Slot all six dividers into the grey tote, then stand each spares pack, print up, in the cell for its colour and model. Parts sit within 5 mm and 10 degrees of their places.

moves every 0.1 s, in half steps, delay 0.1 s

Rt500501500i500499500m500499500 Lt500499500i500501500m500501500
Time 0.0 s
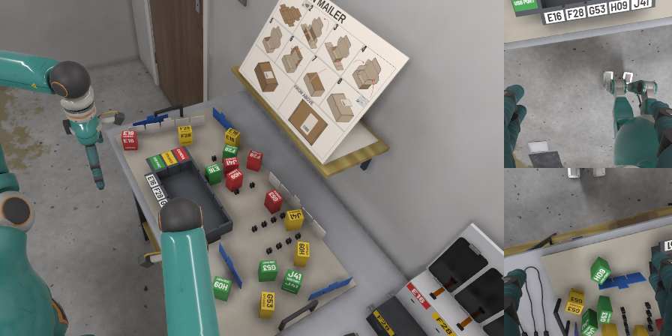C549 R490691335500600500467500595126t500425646i512574647m488574647e498645263 L429676401500600500533500406126t500575645i512426647m488426647e358634421

R500498500t500509500i500491500m500491500 L500498500t500491500i500509500m500509500
R500494500t500512500i500488500m500488500 L500494500t500488500i500512500m500512500
R500494500t500511500i500489500m500489500 L500494500t500489500i500511500m500511500
R500496500t500508499i500490499m500490499 L500496500t500492500i500511500m500511500
Rt500506500i500489500m500489500 Lt500493500i500511500m500511500
Rt500506500i500489500m500489500 Lt500494500i500511500m500511500
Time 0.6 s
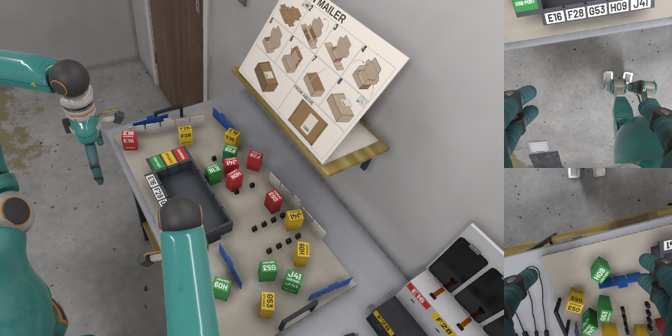C549 R490690335500600500467500595106t500438646i512561647m488561647e498645263 L429675401500600500533500406107t500563646i512439647m488439647e358633421

Rt500506500i500488500m500488500 Lt500494500i500511500m500511500
Rt500507500i500489500m500489500 Lt500494500i500511500m500511500
Rt500508500i500489500m500489500 Lt500493500i500511500m500511500
R500496500t500508500i500488500m500488500 L500496500t500492500i500511500m500511500e503502506
R499484499t500509500i500488500m500488500e507510507 L497486500t500491500i500512500m500512500e509506522
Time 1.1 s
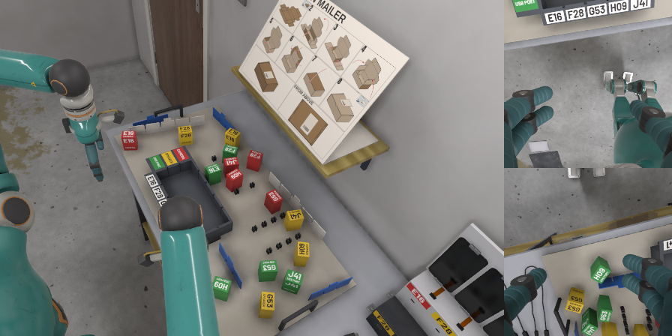C549 R490690335500600500467500595077t500448646i512543647m488543647e498645263 L429675401500600500533500406078t500552646i512457647m488457647e358633421

R497466500501500499500t500509500i500488500m500488500e509510510 L497470500501500499500t500491500i500512500m500512500e511498530
R499452501t500509500i500488500m500488500e504496513 L497454500t500491500i500512500m500512500e512482525
R499440499500500497500t500511500i500487500m500487500e498484513 L499442499500500497500t500491500i500513500m500513500e508466512
R499448499t500512500i500487500m500487500e494478511 L499448499t500489500i500513500m500513500e500458503
R497452500t500512500i500494500m500494500e491472505 L497454500t500488500i500506500m500506500e494450497
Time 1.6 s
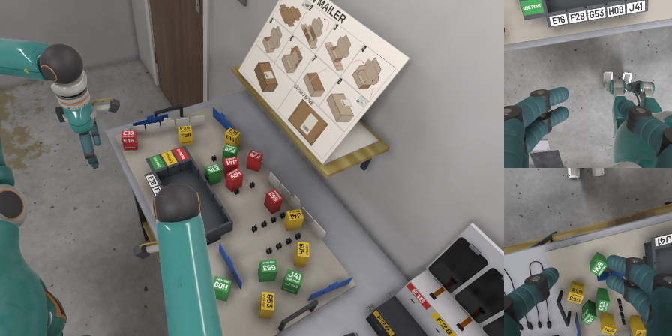C549 R490681335501600500467500595050t500460646i512527647m488527647e499644265 L428667401501600501533500406051t500540646i512472647m488472647e361630426

R499454501t500513500i500494500m500494500e487468504 L497456500t500487499i500506499m500506499e489442491
R500454500501500499500t500513500e484466501 L499454499t500487499e486436485
R500460500t500502499i500496499m500496499e483468499 L499458499t500498499e485434481
R500464500500500500500t500505498i500494498m500494498e480470502 L500462500t500497499i500505499m500505499e484432477
R501470501499500501500t500504500i500500499m500500499e477476505 L503468500t500494498i500508498m500508498e486428472
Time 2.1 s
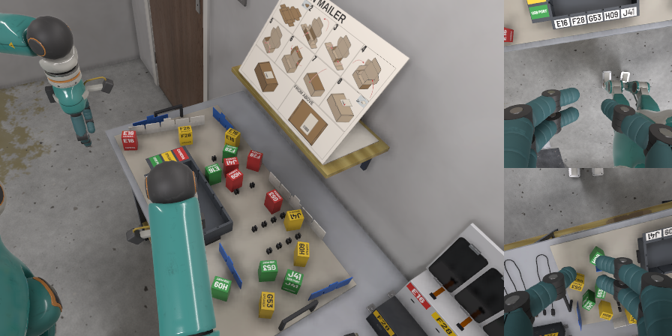C549 R489666335502600501467500595019t500479646i512516647m488516647e495636266 L427652401502600501533500405022t500522645i512483646m488483646e358614422

R503482500t500506499i500498499m500498499e474484502 L507478502t500496500i500500501m500500501e487426468
R504500502498500504500t500509497i500495498m500495498e484504504 L508496503500500503500t500497501i500498501m500498501e498448477
R504510502t500501500i500502501m500502501e495516507 L506506503t500498501
R504512502 Lt500498499i500501499m500501499
Rt500497502 L501496501t500499500i500499500m500499500
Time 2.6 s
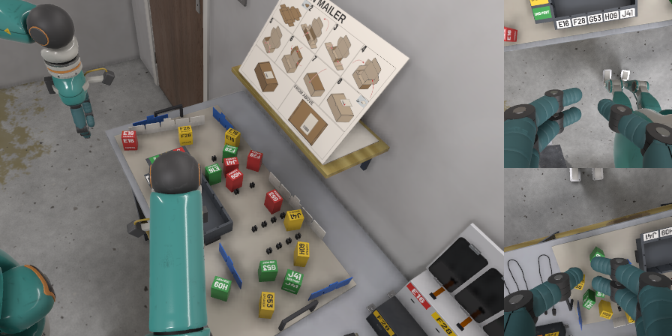C549 R490664335499600499468500595008t500487643i512511645m488511645e491634267 L428649401500600501533501405016t500518645i512485647m488485647e356599416

Lt500499500
L497498497500500500500
L499498499 B501502501
B505505503
B510510505
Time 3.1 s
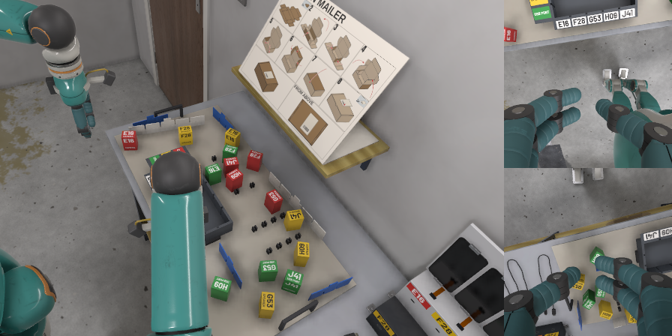C549 R490663335500600500467500595015t500483645i512515647m488515647e491634268 L429648401500600501533500406015t500517645i512485646m488485646e356600417

R501500504 B514516507
B518521510
B521525512
B524529514
B527532515
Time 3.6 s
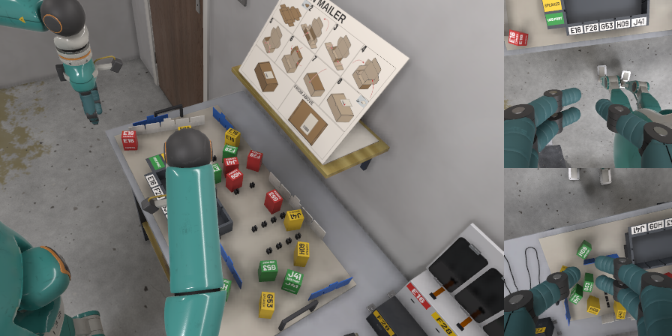C549 R493663350500600500464500593015t500483645i512515647m488515647e496634282 L430648414500600501536501407015t500517645i512485646m488485646e357600427

B530534517
B531536518
B532538518
B532538518
B532537518
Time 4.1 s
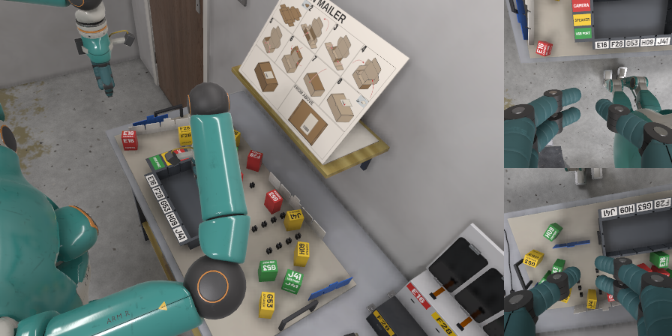C549 R498663379500600500459500591015t500483645i512515647m488515647e506634312 L431648440500600500541500409015t500517645i512485646m488485646e357600448

B531536517
B530535517
B528533516
B525529514
B522525512
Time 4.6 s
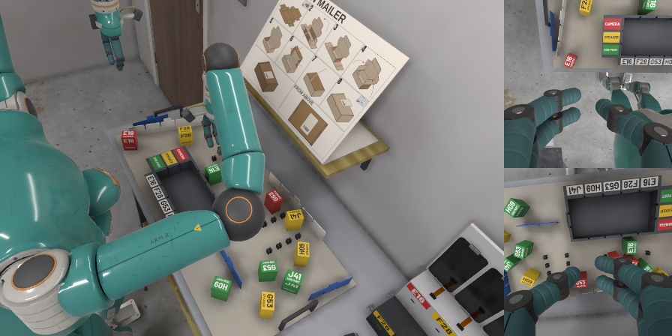C549 R502663411500600499453500588015t500483645i512515647m488515647e513634344 L431648466500600500547500412015t500517645i512485646m488485646e357600470

B518521510
B515517508
B510512506
B506507504
hold
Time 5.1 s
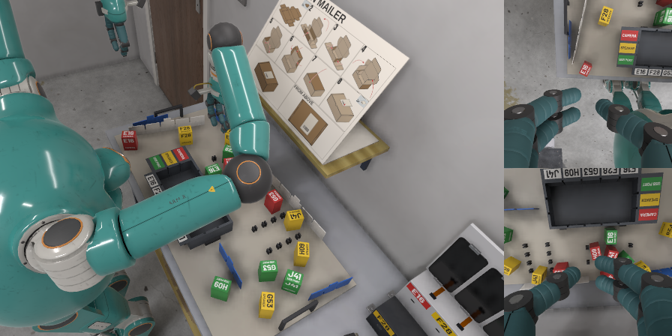C549 R503663428500600499450501586015t500483645i512515647m488515647e517634362 L430648481500600500550500414015t500517645i512485646m488485646e356600482

hold
hold
hold
hold
hold
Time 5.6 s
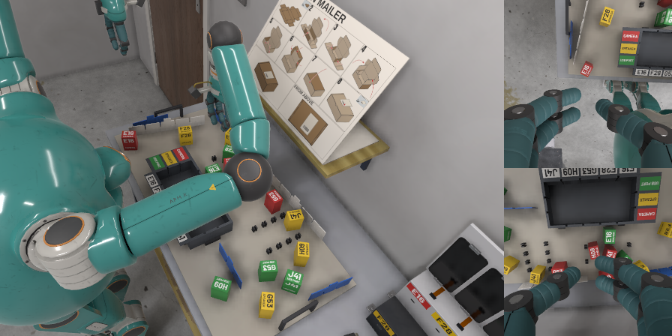C549 R503663428500600500450500586015t500483645i512515647m488515647e517634362 L430648481500600501551500414015t500517645i512485646m488485646e355600482

hold
E499501
R500500500 L500500500 E488514
E465542
E438575
E417600
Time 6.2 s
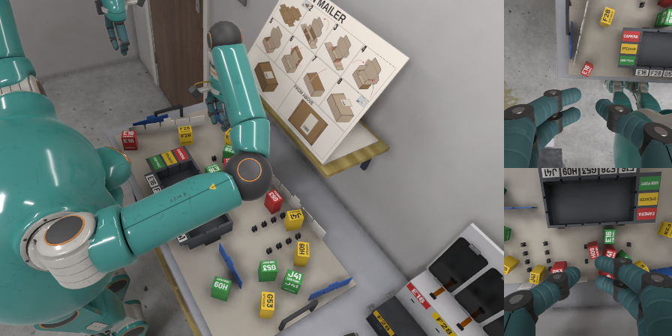C549 R503663429500600500450500586015t500483645i512515647m488515647e517634363 L430648482500600500551500414015t500517645i512485646m488485646e356600482

E412607
E423593
E449562
hold
hold
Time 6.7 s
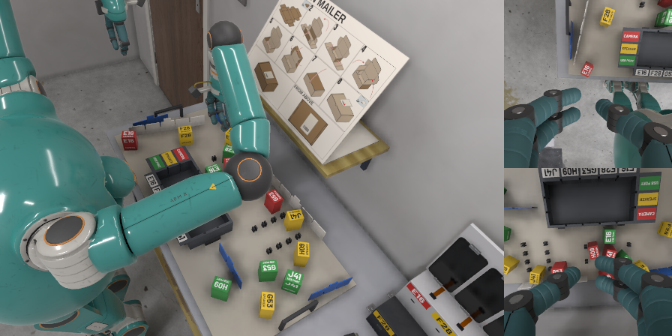C549 R503663429500600500450500586015t500483645i512515647m488515647e517634363 L430648482500600500551500414015t500517645i512485646m488485646e356600482

hold
hold
hold
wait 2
L499500502500498500500
L500502504500494500500
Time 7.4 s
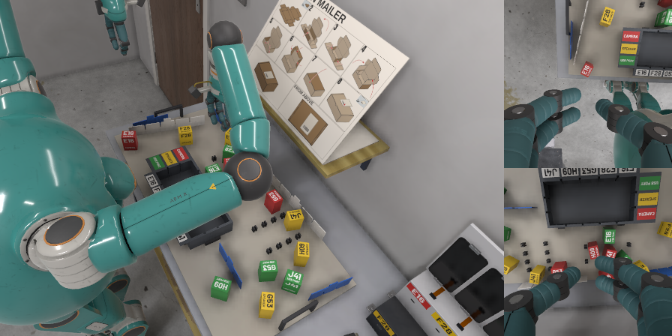C549 R503663429500600500450500586015t500483645i512515647m488515647e517634363 L430648482500600500551500414015t500517645i512485646m488485646e356600482

L499504509499488497500
L496506514499482497500
L496508519499476497500
L496510523499468497500
L495512527498462496500
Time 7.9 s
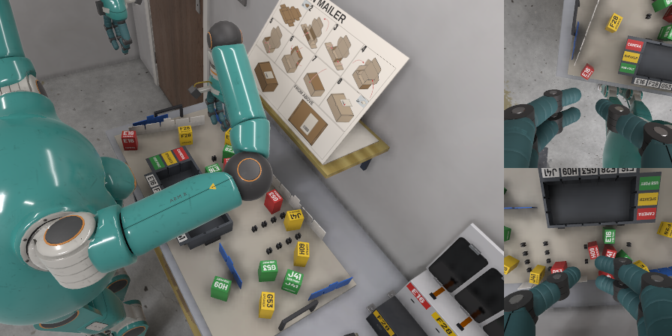C549 R503663429500600500450500586015t500483645i512515647m488515647e517634363 L429650485502600500564499423015t500517645i512485646m488485646e354601484

L495516532497456493500
L496522535497452493500
L495526536496448495500
L495530536495442497500e489530519
L497534536493440496500e490536524
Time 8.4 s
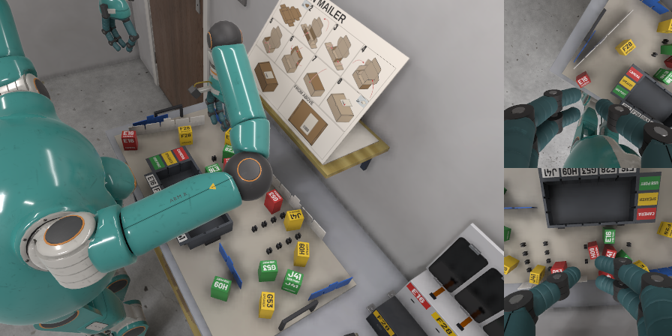C549 R503663429500600500450500586015t500483645i512515647m488515647e517634363 L428655494507600498590493458015t500517645i512485646m488485646e350607487

L500538535492438498500e493536524
L500542535491434499500e496536523
L504548533491432499500e499540525
L509548528491432499500e502540524
L511552525489432503500e508540526
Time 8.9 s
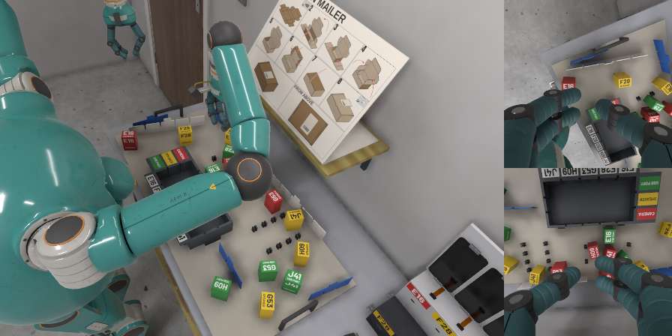C549 R503663429500600500450500586015t500483645i512515647m488515647e517634363 L429666503511599496598490517015t500517645i512485646m488485646e349617494

L515556521489434503500e512540526
L518558517491434504500e515538525
L521558512491434507500e521538527
L524560507490436508500e525534524
L528556503493440508500
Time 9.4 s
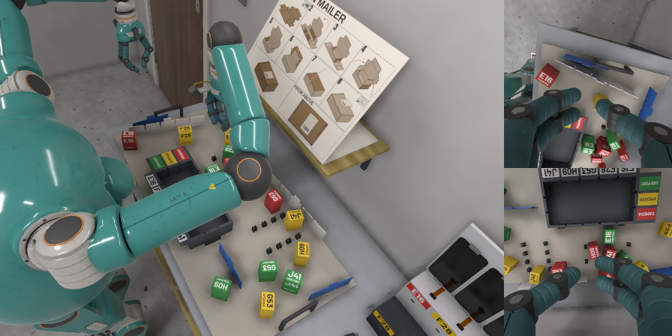C549 R502663429500600499450500586015t500483645i512515647m488515647e517634363 L433682508511599492570498571015t500517645i512485646m488485646e352628501

L526554499495442509500
L525554496495444509500e533528519
L528550496498446508500e532522517
L530546492500450507500e536516514
L527544490500454507500e532514512
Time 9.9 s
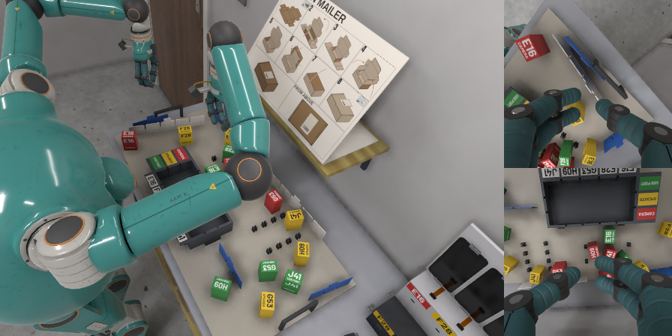C549 R503663429500600500450500586015t500483645i512515647m488515647e517634363 L441696507508599493525505597015t500517645i512485646m488485646e361636506

L525538489500456507500e533510511
L524534491502460508500e533512511
L521530492503464507500e530510508
L520528491504468505500e526506506
L517522491505472503500e523502504
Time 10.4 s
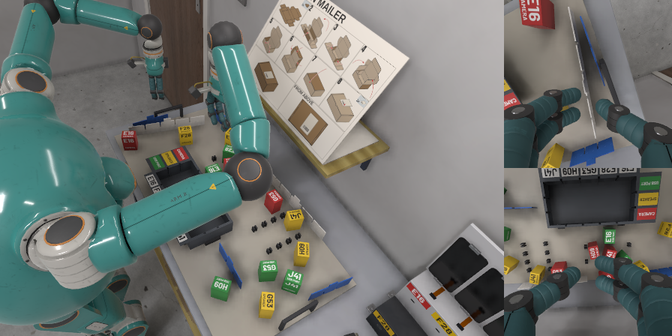C549 R503663429500600499450500586015t500483645i512515647m488515647e517634363 L447705504503600496488504599015t500517645i512485646m488485646e370639509

L514518492505476503500e526504504
L513514494502480504500e524500503
L509514496502484504500
L507510497502490501500
L504506498502494501500
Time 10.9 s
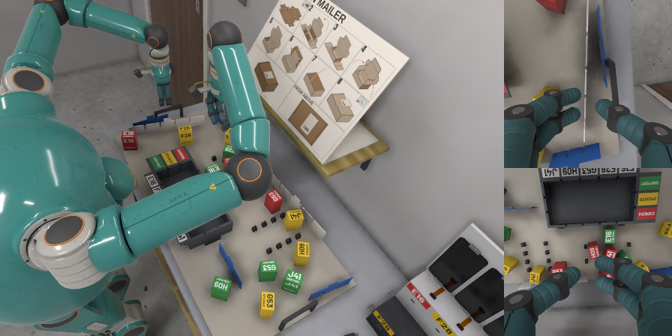C549 R503663429500600500450500586015t500483645i512515647m488515647e517634363 L450709503501600499470501595015t500517645i512485646m488485646e376640510

hold
hold
hold
R502508492502508497500t500497500i500503500m500503500e505494484 L499508502
R505518484506518494500e512484465 L498516503501500498500
R514536473510532492500e517476440 L499532502
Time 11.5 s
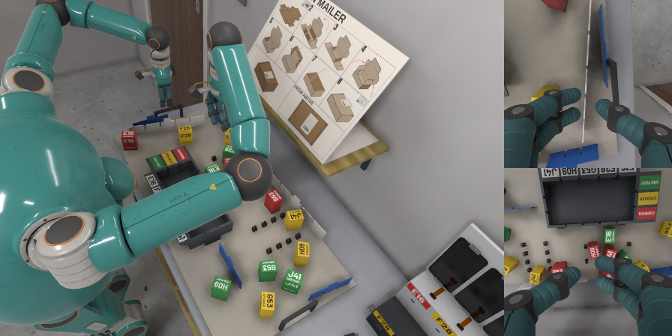C549 R503664428501600500451500587016t500483645i512516647m488516647e517634361 L451711503500600500468500595015t500517645i512485646m488485646e377640510

R523556465513546487500e519476425 L500546500
R539574463518558485500e523498423 L502550501
R550590467522562487500e524530428 L500550500
R563600472525562489500 L500538500
R574598481528562489500e518564443 L502520501
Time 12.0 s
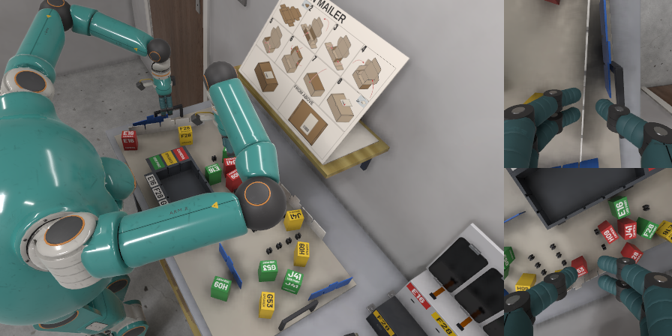C549 R509678421513599509487493599020t500481645i512518647m488518647e523633344 L450721503501600500468500595015t500517645i512485646m488485646e378645511

R588604489529562490500 L500512500
R600602497531560491500 L500504500
R612598504535560493500
R623594508536558494500
R628582516537554496500
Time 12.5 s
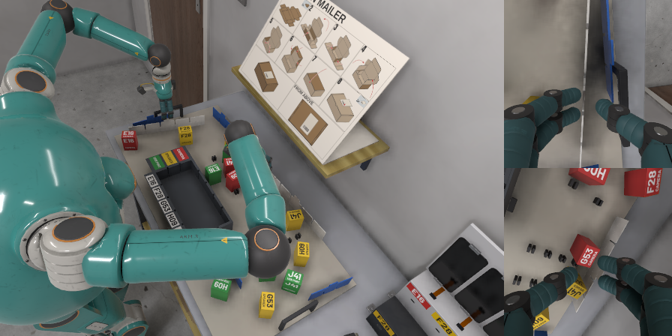C549 R536707418533592523544464582021t500481645i512518647m488518647e526651331 L451725503501600500468500595015t500517645i512485646m488485646e379646511

R623566520534548497500
R595544517525534496500
R560526513517520499500e497520510
R530508508510510499500e499506506
hold
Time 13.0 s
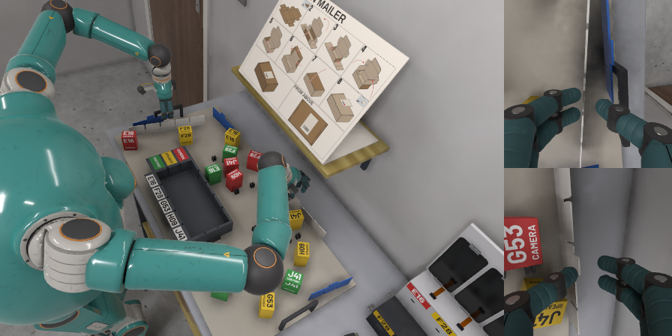C549 R563723421545584531568446549021t500481645i512518647m488518647e525664330 L451725503501600500468500595015t500517645i512485646m488485646e378646511

hold
R502500501
L500500500
R500500500
L505506496
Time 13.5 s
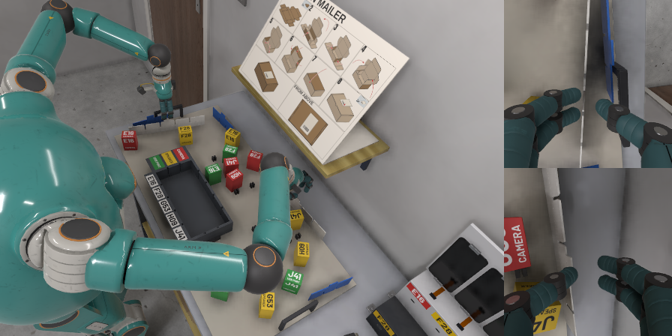C549 R564723422546583531568444547021t500481645i512518647m488518647e525665331 L451725503501600500468500595015t500517645i512485646m488485646e379646511

L509514493498500499500
L505522496
L502526501t500497500i500504500m500504500
L500522500t500496500
L500514500i500505500m500505500
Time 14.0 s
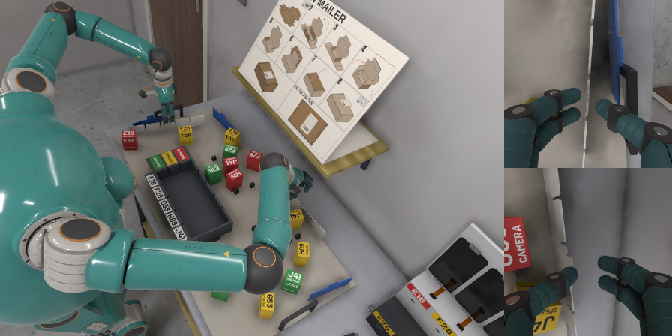C549 R564723422546583531568444547021t500481645i512518647m488518647e525665331 L452729502501600500468501595014t500516645i512485646m488485646e380648511

L500508500t500496500i500505500m500505500
Lt500496500i500505500m500505500
Li500505500m500505500
Lt500496501i500505500m500505500
Lt500501500i500501500m500501500
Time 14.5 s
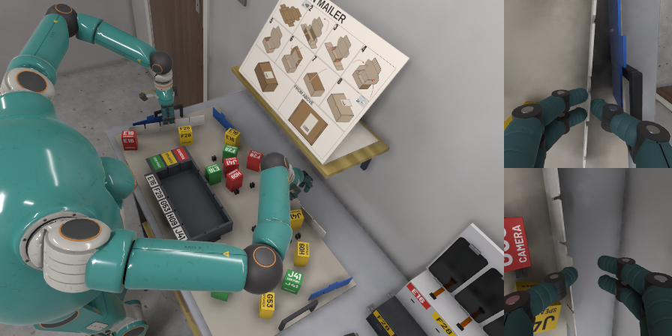C549 R564723422546583531568444547021t500481645i512518647m488518647e525665331 L452731502501600500468501595001t500510645i512492647m488492647e380649511

L500496500t500495498i500503498m500503498
L500484500t500490495i500507496m500507496
L501466498t500488494i500509496m500509496
L501438494500502500500i500508496m500508496
L505416484500508500500t500489495i500509496m500509496
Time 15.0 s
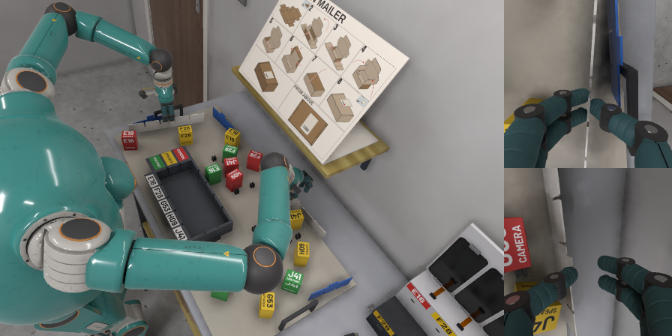C549 R564723422546583531568444547021t500481645i512518647m488518647e525665331 L452729502501600500468501595000t500509645i512494646m488494646e380648511

L512420465497516501500e507466497
L519444441497526501500
L527470420497536501500
L530490406498544499500
L533500401498546499500
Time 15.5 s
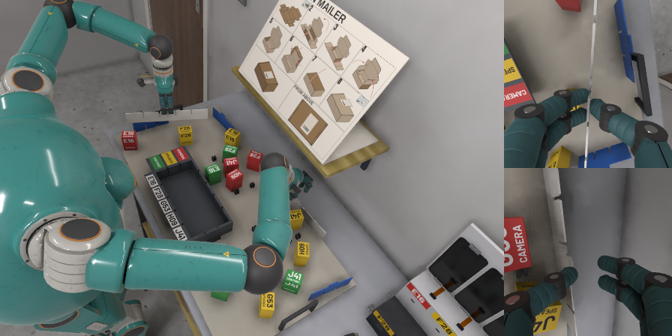C549 R564723422546583531568444547021t500481645i512518647m488518647e525665331 L455711490501600498486502599000t500509645i512494646m488494646e383642511

L533500401498546499500
L533500401497546501500
L532500400497546501500e586512484
L533502398497546501500e590510477
L532500400497546501500
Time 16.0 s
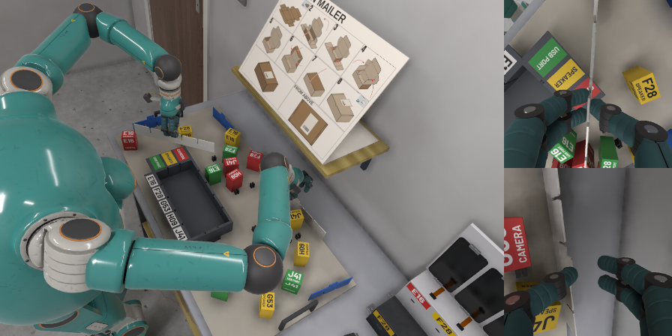C549 R564723422546583531568444547021t500481645i512518647m488518647e525665331 L464711463500600497529503596000t500509645i512494646m488494646e403646509

L532500400497546501500
L532502400499546502500
L532504400500546500500
L532510403498546499500
L530518406497542501500
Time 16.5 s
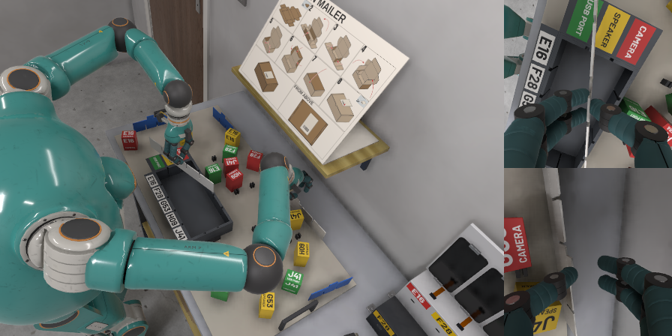C549 R564723422546583531568444547021t500481645i512518647m488518647e525665331 L472711436498600496566504575000t500509645i512494646m488494646e428650498

L527522416499538502500
L520518440500528500500
L513514463498518499500
L505508484
L500502496
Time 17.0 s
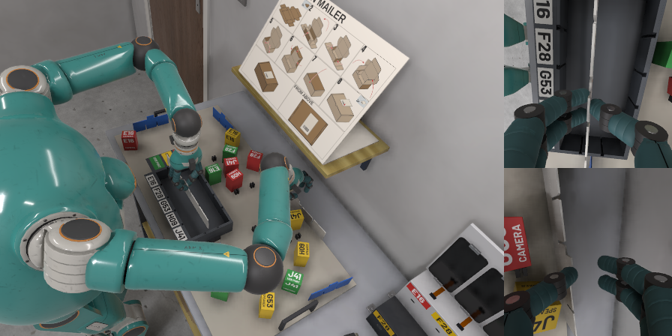C549 R564723422546583531568444547021t500481645i512518647m488518647e525665331 L478716417496600496586505551000t500509645i512494646m488494646e444654485

L500498500500500500500
hold
L500500500
L496502500497500501500
L494502499
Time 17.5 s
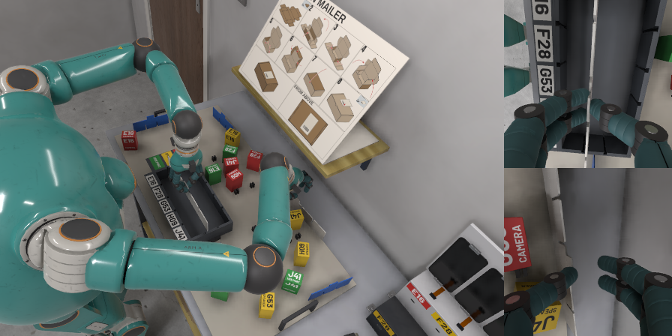C549 R564723422546583531568444547021t500481645i512518647m488518647e525665331 L478716417496600496586505550000t500509645i512494646m488494646e444655485

L494502499496500500500
L494502499
L496504500497500501500
L497506501
L499510502
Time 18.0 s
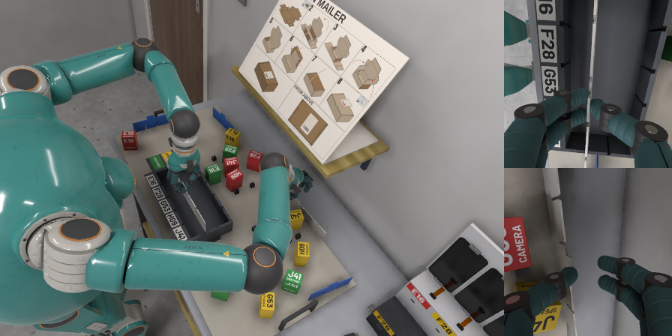C549 R564723422546583531568444547021t500481645i512518647m488518647e525665331 L477717416496600493586507550000t500509645i512494646m488494646e443656486

L500512500
L499510502
L500508504
L498508503
L498508499502500501500
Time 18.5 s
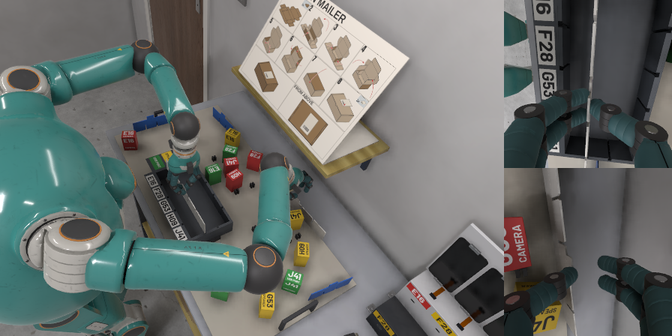C549 R564723422546583531568444547021t500481645i512518647m488518647e525665331 L476719417495600493586508550000t500509645i512494646m488494646e443657487

L501508498
L504510500502500501500
L503512499502500501500
L499512497502500501500
L499508497
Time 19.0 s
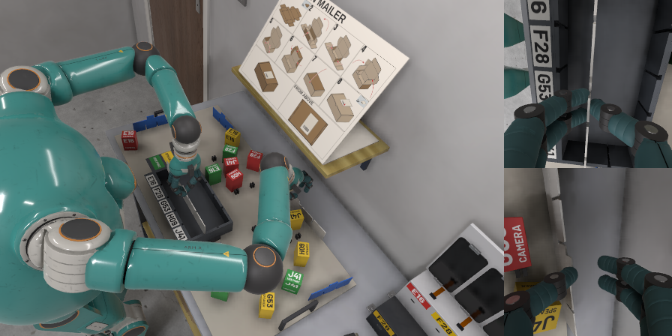C549 R564723422546583531568444547021t500481645i512518647m488518647e525665331 L477722417495600494586508550000t500509645i512494646m488494646e443659486

hold
hold
hold
R499512497 L500510500
R500526493 L500522500
R499538495 L500530500
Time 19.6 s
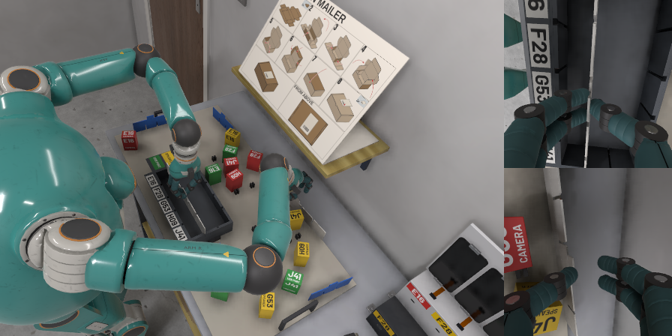C549 R564725421546583531568444548021t500481645i512518647m488518647e525665331 L476725416494600494586508550000t500509645i512494646m488494646e444660485

R499538497t500504500i500496500m500496500 L499528502e502508497
R500532500t500505500i500495500m500495500 L499522502
R500522500i500495500m500495500 L500512500t500491496i500506497m500506497
Rt500505500i500495500m500495500 Lt500497499i500502499m500502499
R500502500t500505500i500495500m500495500 Lt500501500i500499500m500499500
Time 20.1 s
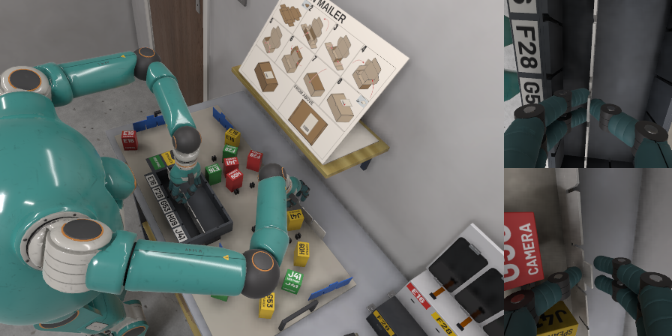C549 R564733421546583531568445548011t500485645i512514647m488514647e524670331 L476730417494600494586508550000t500509645i512494646m488494646e444662485

Rt500505500i500495500m500495500 L500498500t500502500i500498500m500498500
Rt500505500i500495500m500495500 L500494500t500503500i500497500m500497500
Rt500499500i500495500m500495500 L499482502t500504500i500496500m500496500
R500498500t500502499i500498499m500498499 L496468507502498501500t500506500i500494500m500494500
R500484500t500507496i500495497m500495497 L489456526502486501500t500504500i500494500m500494500
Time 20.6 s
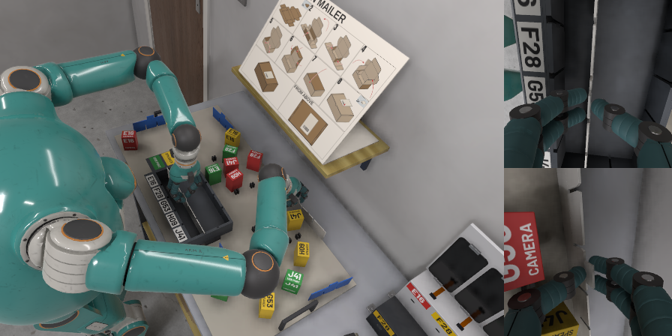C549 R564733421546583531568444548003t500489646i512508647m488508647e524670331 L476728417494600495586508550006t500513645i512490646m488490646e444661485

R500466500t500513494i500493496m500493496 L478452549501474503500
R495436501t500513494i500492496m500492496 L461466581502458504500
R486416501t500511495e509452493 L448486606501446505500
R465418500e507452492 L440498620503440507500
R440438499 L439500622503438507500
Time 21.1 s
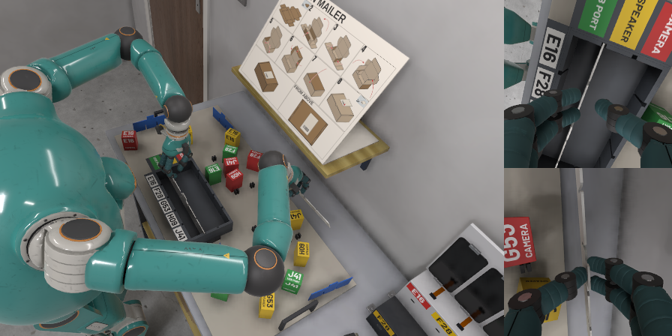C549 R563720421546583532568444547000t500492644i512507646m488507646e525664329 L469719433493600494567509573014t500516645i512485646m488485646e429655498

R417466499 L441500623505438508500
R403488498497500501500 L441500623505438508500
R395500500495500504500 L441500623506438506500
R396500503494502510500e499498530 L441500623506438506500e385464513
R396500503490504517500e499494541 L440504625505438508500e396464503
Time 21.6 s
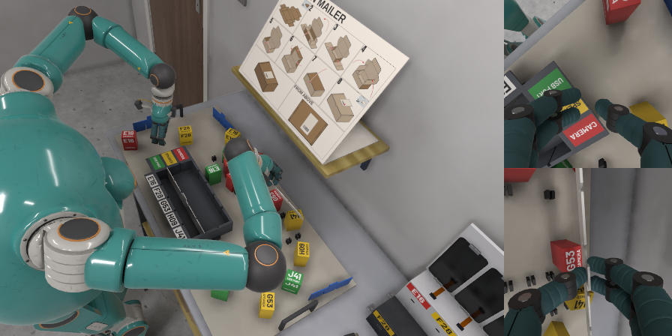C549 R538712421545584530569446548000t500492644i512507646m488507646e526660330 L451720470491599493510508599014t500516645i512485646m488485646e396649511

R398500502485504521500e496494549 L441506623505438508500
R398502502482504526500 L443514615507442509500
R398500502481504528500 L450516603508448507500
R398504502481504528500 L463516574504462505500
R398508502482504526500 L478512545503478502500
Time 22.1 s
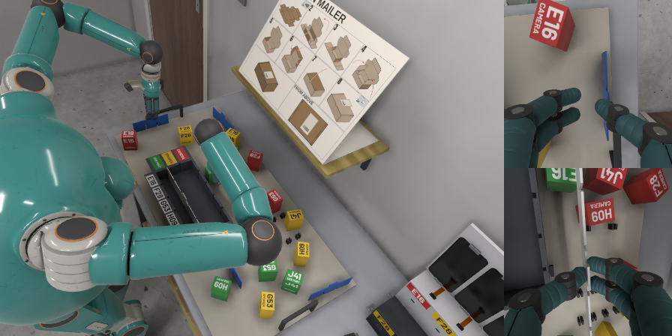C549 R512712421528594518579467551000t500492644i512507646m488507646e524659343 L438722498489599492461503592014t500516645i512485646m488485646e373642510

R406516502485504526500 L491506523502490501500
R416522501486504524500 L498502508502496501500
R439520501489504519500
R462514501493502512500
R481506500
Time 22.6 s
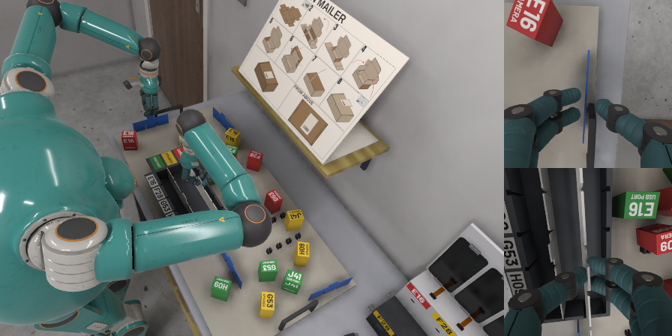C549 R488716422506600503586493551000t500492644i512507646m488507646e521665355 L435724504488599492451501587014t500516645i512485646m488485646e371642510

R496502500
hold
hold
R501502503502500497500
R500504504502500492500
R498504503504500489500
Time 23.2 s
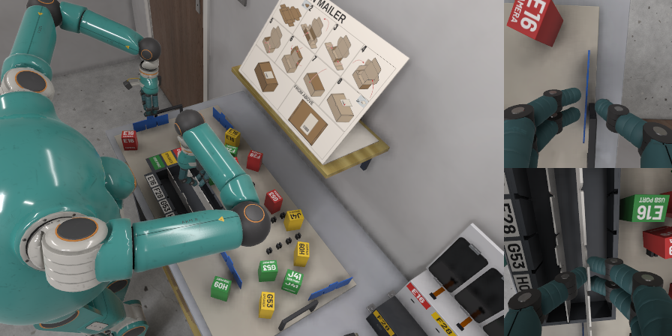C549 R487717422506600503586494551000t500492644i512507646m488507646e520666356 L435724504488599492451501587014t500516645i512485646m488485646e371642510

R498504503504500489500
R501506503e500494504
R502508501
R501510498
R500510500
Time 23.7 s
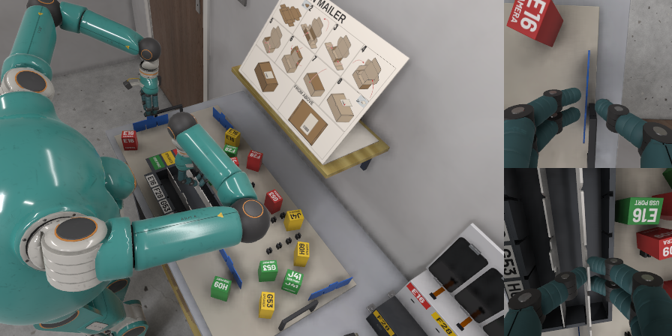C549 R487719423513599505585486550000t500492644i512507646m488507646e520665358 L435724504488599492451501587014t500516645i512485646m488485646e371642510

R499510502
R498508503
R497508501
R497508501
R500508500502500501500
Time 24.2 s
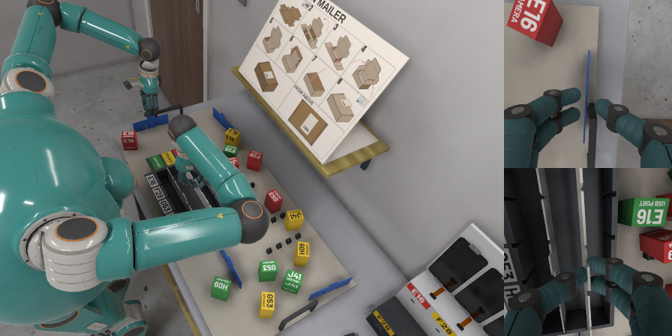C549 R486721423513599505585486550000t500492644i512507646m488507646e519666358 L435724504488599492451501587014t500516645i512485646m488485646e371642510

R504510500
R504512500502500501500
R501512498502500501500
R499508497502500501500
hold
